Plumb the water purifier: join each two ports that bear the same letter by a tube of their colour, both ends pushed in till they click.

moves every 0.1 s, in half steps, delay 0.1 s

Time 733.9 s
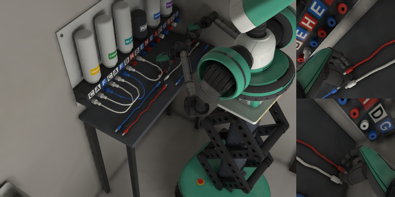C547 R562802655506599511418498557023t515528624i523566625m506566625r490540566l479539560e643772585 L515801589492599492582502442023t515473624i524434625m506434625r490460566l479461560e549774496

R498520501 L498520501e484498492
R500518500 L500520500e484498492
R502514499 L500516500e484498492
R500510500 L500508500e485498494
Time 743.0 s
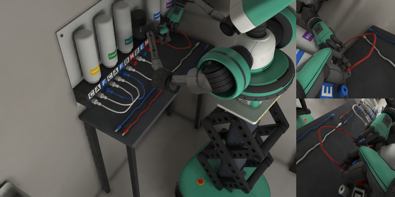C547 R535778648493598518451512414006t516535624i525556626m506556626r490543556l478541551e604742606 L516776620499597526442520421006t515463624i525443626m506441626r490458556l478458551e515746510

hold
R498500501i497488495 Lr500499500
R497500502t501516495i498492497m500492496r500499502l500500501 L496500501t502483494i497507497m500509495r500500501l500501501
Rt500505498i499500499m500500498r500498506l501498505 Lt501496498i499500499m500502498r500501504l501501504
R498500501501500502500t499496500i500506499m500506499r500498505 L497500502501498502500t500506500i500495500m500496499r500502508l501502507
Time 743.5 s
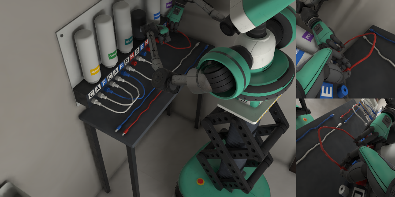C547 R535778648493598518451512414006t516535624i525556626m506556626r490543556l478541551e604742606 L516776620499597526442520421006t515463624i525443626m506441626r490458556l478459551e516746510

R502500499506502511500t499495500i500507499m500507499r500498507l501498507 L500500500505494509500t500507500i500494499m500496499l500501504
R505500496513506520500t499494500i499507499m500506500 L505500496510488520500t499507500m500496499
R511502491524508534500t499497500i499504500r500499504l500500503 L512500493519480534500i499497500m500498500r500500502l500500502
R516502488531510547500t500499500i500501500m500500501r500500502 L519500492525474544500t500501500i500499500r500500502l501501503
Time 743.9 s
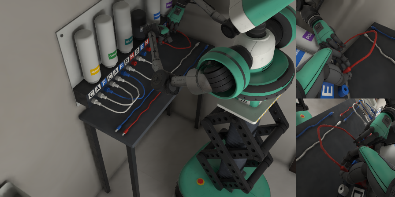C547 R535778648487597522449513415018t515531624i524563625m506563625r490540564l479539558e607747605 L515777620492596528445519419017t515469624i524437625m506437625r490460564l478460557e515748507

R519504488535512551500 L522502493527472550500
R517504489536512553500 L521504494528472552500i500501500
R515506490536512553500i500499501e572574413 L518506494528470552500
R513508490535512551500e564564409 L516506495527472550500
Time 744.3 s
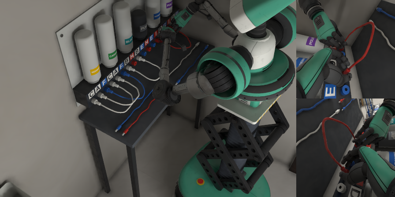C547 R537777647460580545438512423019t515529624i524564625m506564626r490540566l479539559e623765593 L517776619456581539454517413019t515471624i524436625m506436625r490460566l479461560e517756498

R512508493528510542500e559542429 L512504496522476541500
R508508494521508530500e555524457 L509504498516482530500
R504502499512504516500e536508482 L503500500509490518500
hold
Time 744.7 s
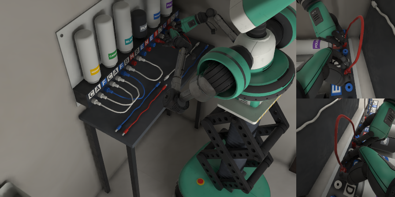C547 R539778646444555562429507429019t515529624i524563626m506563626r490540566l479539559e635774579 L519776618430558541464520409019t515470624i524437625m506436625r490460566l479461560e527765495

R498500501501500502500 L497502500
hold
hold
R499502496t500505500i500494500m500494500 Lt500495500i500504500m500505500
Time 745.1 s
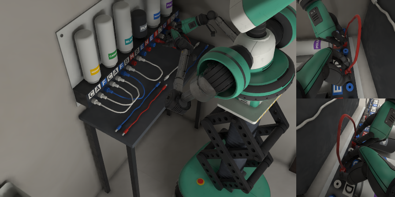C547 R539778646443552564429507430019t515529624i524563626m506563626r490540566l479539559e637775579 L519777619427556541465520409019t515470624i524437625m506436625r490460566l479461560e529766495

R496502495 L500502500
R496502495i500493499m500494499 L499502498i500505500m500505500
R499500498t500504500i500493499m500494499 Lt500496500i500505500m500505500
Rt500504500i500494500m500495500 Lt500496500i500505500m500505500
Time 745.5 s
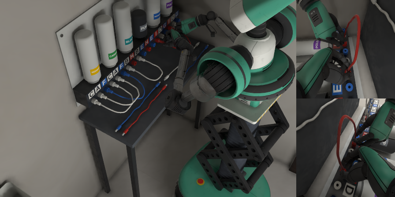C547 R538778645443552564429507430009t515534624i524557626m506558626r490540566l479539559e637775578 L519777618427555540464520409010t515466624i524440625m506441625r490460566l479461560e529766495

Rt500504500m500495500 Lt500496500i500505500m500505500
Rt500505500i499495500m500501500 Lt500496500i500505500m500500499
Rt500507500i499494499 Lt500495500i500505500m500500499
Rt500508499 Lt500494499i500506499
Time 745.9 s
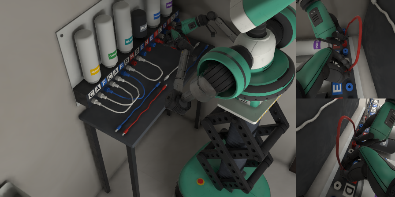C547 R538778645443552563429507430003t515535625i524552626m506555626r490540566l479539559e637775578 L519777618427555541464520409004t515464625i524446626m506443626r490460566l479461560e529766495

Rt500514495i498493497m500493497 Lt500492499i499507498
R495498507t503534484i494483493m499483492r500500498l500500498 L492500503t500486496m500504498
R490498510t507550469i491475487m498476486r500500497 L484500505t503467485i494516493m499513493r500500498l500499498
R484498515t506546474i492480490m499481489l501500497 L473502508t506452469i491525487m498521487r500500497l500500497
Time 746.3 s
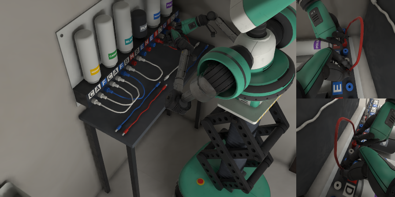C547 R538778645443552563429507430000t516536626i524548625m506552624r490540566l479539559e637775578 L519777618427555541464520409002t516462626i525447626m506444625r490460566l479461560e529766495

R475502517t505545473i491479489m499493496r500500497 L461504512t509448464i492529484m499519488l501500497
R469502522t504541478i492480490m500500502r500500497l501501498 L450506517t509452469i496528486m499512493r500500497l501500497
R466504524t503537482i493481491m500502503r500500497l500500498 L445506518t506457474i493525488m499509495r500500497
R467504526t502531486i494483492m501504503r500501498l500501498 L442510517t504461479i492522490m500502500l500500498
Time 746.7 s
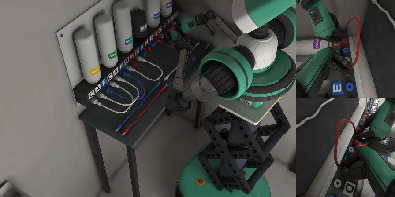C547 R538778647443552564428507430000t517539625i525551626m505536616r490540562l479539556e635774580 L518777619428556541464520409000t516459625i525447626m505459617r490460563l479461556e528765496

R467506529t501526490i495485494m501505504 L441514516t503465483i493520491m500500501r500499497l500499498
R469506522500500503500t500521492i496487495m501506504l500501500 L450514517t502470487i494517493m500498502
R465508517t499515495i496489496m501507505r499501501l500500501 L456514522t501476490i494515494m501496502r499499499
R475510510501500502500t497511497i495492498m501506504 L464512518t501482493i496513495m501495503r499499501l500500501
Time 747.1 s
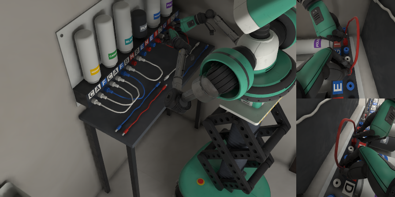C547 R537777648443552563429507430000t519539625i528551626m505540620r491541560l479540554e634773582 L517776619429556542463521409000t515458625i525447626m505458619r491459559l479460554e527764496

R483506508i496492497r500500502l500499502 L470510511t502487496i499509497m501493504
R485506510 L472512507t500489497i497508497m501492505r500500502l500500502
Rr500500502 Lr500500502l500501502
R484504512
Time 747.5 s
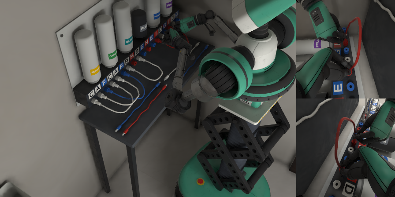C547 R537778647443552563429507430000t517537626i526550626m506545623r490541562l479540556e635774581 L517776619428556541464521409000t516459625i526448626m506456620r490459561l479460555e527765496

Rl500500501 Lm500495503r500500502
Ll501500501
hold
Rt499513496
R487500510t499510497i498496499m500504501 L474506505t500491497i498504498m500497500
R494492505500500500500t499501498i500507501m501512502r500499501l501500501 L480498500500496500500t500501498i499495500m501491501r500501501l500500502
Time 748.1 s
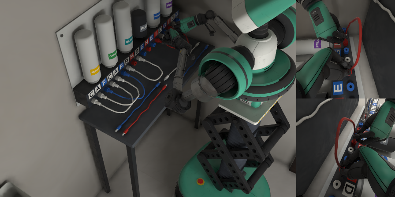C547 R537778647442552563429506430000t516537626i526551626m506545623r490541563l478540557e635774581 L518776619428556541464521409000t515460626i526449626m506450624r490459563l479461557e527765496

R508482497496506501500t499492498i499513500m501518502r500500502l500500502 L493486491500490497500t500510499i498488500m501486502r500500502
R522472486490514500500t499490499i498511499m500517501r500500502l500500502e508510478 L506474478501484492500t501512499i499489499m500487501r500500502
R541472471480526500500i499515498r500500502e523512472 L527472456502474483500i499487498m500492501r500500502l500500501
R557480463472538499500i499507499e538512465 L543480435502466473500t500505500i500492498
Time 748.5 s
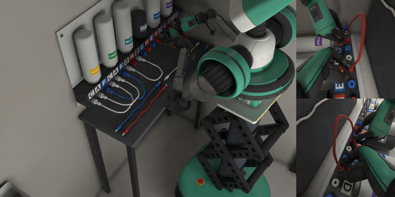C547 R538775646445554564426504433013t516532624i524560626m507562625r490541565l478539559e636775579 L517774617427558537470522407014t515467625i524440626m506437625r490459565l479461559e529766496

R573490470464544500500i500503500e539512459 L547484420504458469500i500496500e538524483
R587496488462546500500i500498500e545506470 L543490413504456466500i500501500e530520479
R593498506462546500500i500498500e545504480 L538494409504454466500e537524476
R600498518463548498500 L533494406503454465500e543524477
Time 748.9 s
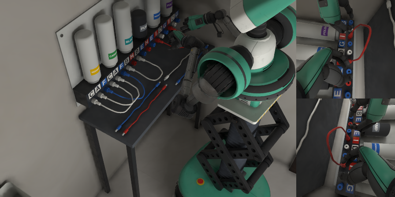C547 R553773641463569563410492457024t515528625i524567625m506566625r490541566l478540559e644777572 L526771602433571521499527404024t515473625i524433625m506434625r490460566l478461559e536771492

R598506518463548498500 L531500407503454465500e528516478
R590516508462548500500e528500478 L531510410503454465500e529514475
R573530493462548500500e533498477 L528528419503454465500e542518472
R558542483463548498500e538498478 L530542428503454465500e556520471
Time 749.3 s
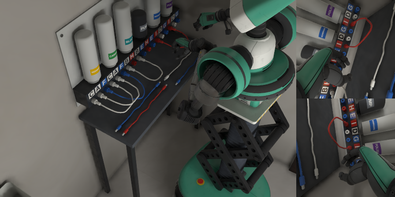C547 R573775643483584552401485492023t515527625i524566625m506566625r490541566l478540559e650777567 L533772583448585505535526410023t515473625i524434625m506434625r490460566l478461559e543775486

R541554481462546497500e522500473 L526556446503454465500e557516476
R527562486462546500500e518498484 L521564466501454466500
R512570496462546500500e501500489 L510572484501456466500
R501580502463546498500e489504496 L501582494503458468500
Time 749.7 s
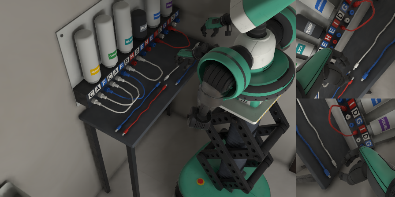C547 R584785639497595531405488527023t515527625i524566625m506566625r490540566l478540559e656777563 L539783571471596495566516426023t515473625i524434625m506434625r490460566l478461559e554778481

R493572508472536499500e491502505 L491576502502464473500
R491560507482524499500e496500508 L488562504501476482500
R492534506492512499500 L491536505503488490500
R496514501 L497516502
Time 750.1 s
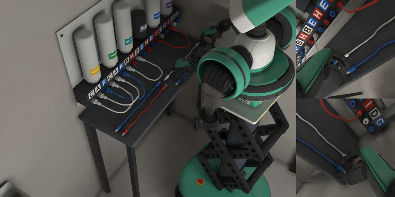C547 R583800639504599511415497552023t515527625i524566625m506566625r490540566l478540559e655777563 L539798571491599491583502445023t515473625i524434625m506434625r490460566l478461559e561779481

hold
L500498500
hold
hold
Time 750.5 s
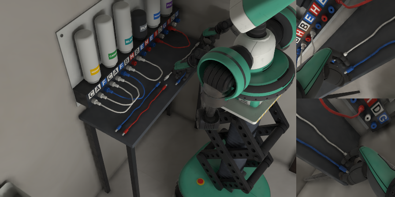C547 R583801639504599509416498554023t515527625i524566625m506566625r490540566l478540559e654777563 L538800571493599492584502446023t515473625i524434625m506434625r490460566l478461559e561779480

R495506509 L492506506
R490512516500498500500 L487514513
R490518513 L489520511
R494520505 L494520505
R498520501 L499520498e492500496
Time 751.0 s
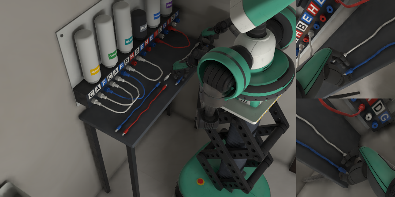C547 R581804641504600509415498553023t515527625i524566625m506566625r490540566l478540559e653777565 L536802573493599492584502446023t515473625i524434625m506434625r490460566l478461559e561779481

R500518500 L500518497e483500495
R502516499 L500514500e480500498
R499510498 L500510500e482498499
R500508500
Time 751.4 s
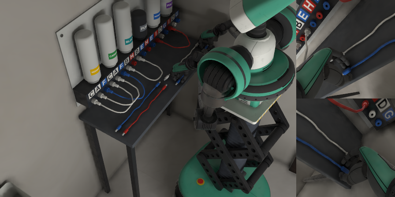C547 R581807642504599509415498553023t515527625i524566625m506566625r490540566l478540559e653778564 L536806573493599492584502446023t515473625i524434625m506434625r490460566l478461559e558779480

L500504500
Rt501501500
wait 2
Rt500505500i500495500m500495500 Lt500495500i500504500m500505500
hold
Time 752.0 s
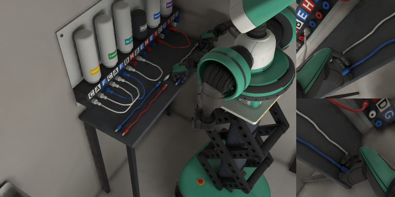C547 R581807641504599509415498553023t515527624i524565625m506566625r490540566l478540559e653777564 L536806573493599492584502446023t515472624i524434625m506434625r490460566l478461559e557779480

Rt500506500i500495500 Lt500495500i500504500m500506500
Rt500507500i500495500m500495500 Lt500494500i500504501m500506500
Rt500507499i500495500 Lt500494500i500504501m500506500
Rt501509499i500494500m500495500 Lt500493500i500505500m500499500
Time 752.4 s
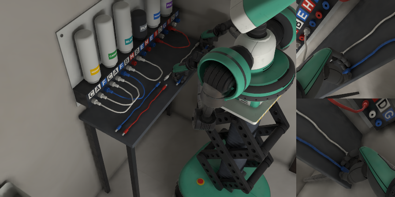C547 R581807641504599509415499553014t514530625i524559626m506559625r490540566l478540559e653777564 L537806573493599493584502446013t515468625i524440626m506442626r490460566l478461559e557779480

Rt501509499i500494500m500495500 Lt500498499i500507499
Rt501503499i500494500m499500500 Li500507499
Rt501509498i499496499m500496499 Lt501492498i499502499m500503499
R500510500t502518495i498492497m500492497r500500497l501500498 Lt502484496i498505498m500508498r500500498l501500499
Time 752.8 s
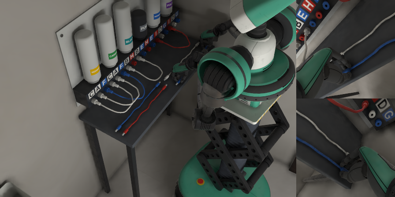C547 R581807641504599510415498553009t514531625i524554626m506557626r490540566l478540559e653777564 L536806573493599493584502446010t514467625i525445626m506440626r490460566l478461559e557779480

Rt503526491i497489495m500489495 Lt503476492i497508496m499511495r500500497l501500497
Rt503527490m499489494r500500497l501500497 Lt503475491i498510496m499511495
R500504500r500500497 L497498500r500500497l501500497
R500492500l501500498 L497486500r500500497
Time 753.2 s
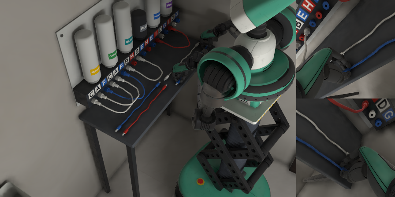C547 R581807641504599510415498553006t514533625i524553626m507556625r490540563l479540557e653777564 L537806573493599493584502446006t514464625i524444625m506442625r490460563l479461557e557779480

R500470500r500500497l500500498 L498466501l500500498
R500442500 L498440501t503476491r500500497l500500498
R502432499r500501497l500500498 L500432500
R502440499 L500442500i497511496r500499497l500499498
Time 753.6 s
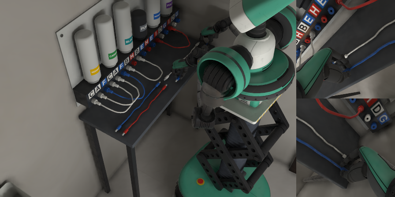C547 R581800641504599509415498553006t514534625i525554626m507556625r490540560l479540554e653777566 L536798573493599492584502446006t514464625i525444626m506441626r490460560l479461554e557779482

R500462500r500501497l500501498 L500462500
R498482501
Lm499512494r500499498l500499499
Rr499501499l500501499
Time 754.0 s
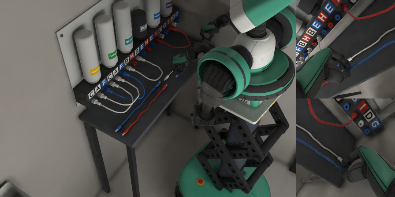C547 R581793641504599509415498553006t514534625i525554626m507556625r490541557l478541552e652777569 L536791573493599492584502446006t514464625i524444626m506441626r490459558l479460552e557778485

hold
R502498499500498500500 L500496500500502500500r499499499l500499499
R500486500502488496500 L498484501500512500500
R496470501503476490500 L498470504503524500500
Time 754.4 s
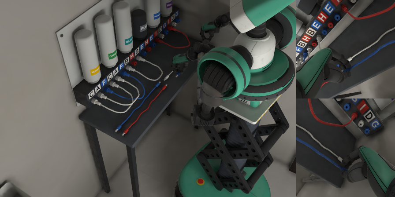C547 R581793641504599509415498552006t514534625i525554626m507556625r490542556l478541551e652777569 L536791573493599492584502446006t514464625i524444626m506441626r490458556l478458551e556778485

R492450499503462485500 L500450510506540501500e464496493
R489436499504450479500 L501436517507554502500e449492497
R483430501506442478500 L499430528508562504500e421482506
R480434503506444478500 L499436534507558502500e403470512
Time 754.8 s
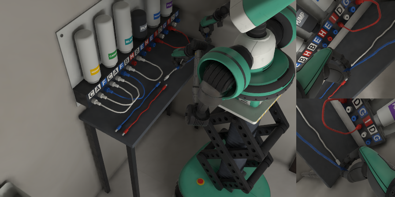C547 R580782642512598515404508526006t514534625i525554626m507556625r490542556l478541551e652773580 L536781576490599498564505423006t514464625i524444626m506441626r490457556l478458551e550777485

R485458504502464486500 L498458524506538501500e427474511
hold
hold
hold
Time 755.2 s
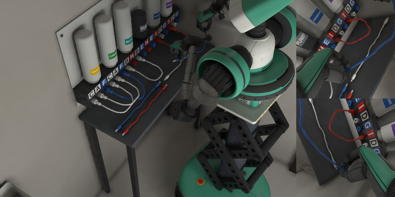C547 R577776642517597519401516505006t514534625i525554626m507556625r490542556l478541551e649767592 L536774580489599504545508411006t514464625i524444626m506441626r490457556l478458551e537773486

R502498499
hold
L498500501
L498500501
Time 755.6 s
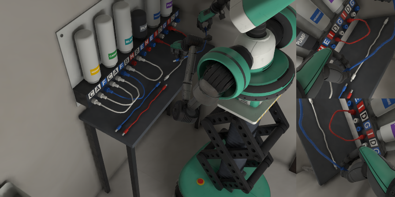C547 R578775642516597519401516505006t514534625i525554626m507556625r490542556l478541551e649767592 L536774580489599504545508411006t514464625i524444626m506441626r490457556l478458551e537773486

hold
hold
Re493504495
Re478512484
Re460520475
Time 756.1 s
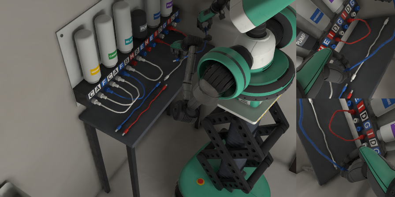C547 R578775642516597519401515505006t514534625i525554626m507556625r490542556l478541551e649768591 L536774580489599504545508411006t514464625i524444626m506441626r490457556l478458551e537773486

Re452522471
Re457516475
hold
L500500500
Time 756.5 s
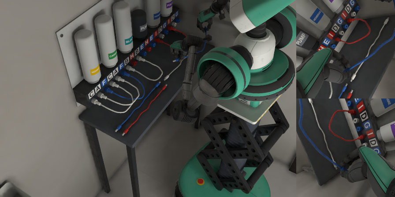C547 R578775642516597519401515505006t514534625i525554626m507556625r490542556l478541551e640771586 L536774580489599504545508411006t514464625i524444626m506441626r490457556l478458551e537773486

R500500500
hold
hold
R496496501502496499500 L498496504500504500500
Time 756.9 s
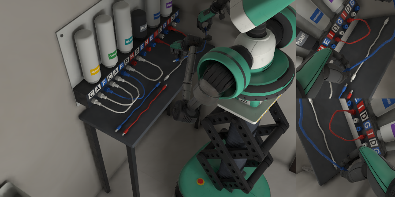C547 R578775642516597519401515505006t514534625i525554626m507556625r490542556l478541551e640772586 L536774580489599504545508411006t514464625i524444626m506441626r490457556l478458551e537773486

R483482508503476490500 L494482528503524500500e456478512
R465470517505456483500e481458570 L488470555506546501500e437464524
R451474531506444478500e490434594 L480474579507560502500
R444490539504442476500e485426591 L480488594508562501500e450456539
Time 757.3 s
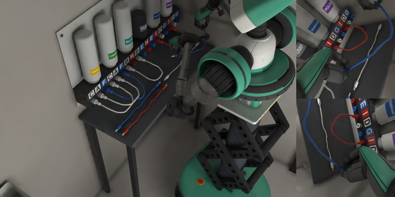C547 R573771645519595525404523486006t514534625i525554626m507556625r490542556l478541551e638768593 L534770588490599508526510404006t514464625i524444626m506441626r490457556l478458551e530769489

R449498545504442476500 L483496608510564503500e444442549
R449500548506440478500 L487498617510562503500e444428562
R450500549504440479500 L492498623511562501500e469426580
R451502548504444479500 L497502626510560500500e500432597
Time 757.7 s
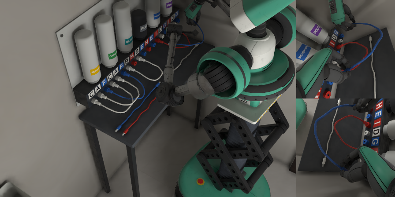C547 R562771654522590537423539450006t514534625i525554626m507556625r490542556l478541551e631754608 L531769610493598516483515403006t514464625i524444626m506441626r490457556l478458551e520758499

R459512542505448481500 L505512620510556500500e524438598
R466526534505454483500 L510526607508550501500e531432595
R473532524504464489500 L508532578508538501500e528436575
R477532513502478493500 L500532548506524501500e521450550
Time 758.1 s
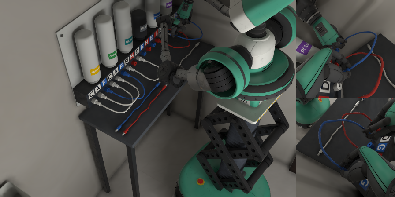C547 R554774663519586546450549429006t514534625i525554626m507556625r490542556l478541551e619742613 L532773633500598522449519416006t514464625i524444626m506441626r490457556l478458551e522744519

R485522504503488498500 L496522524e513472526
R493510498502496499500 L496510508503504500500
hold
hold
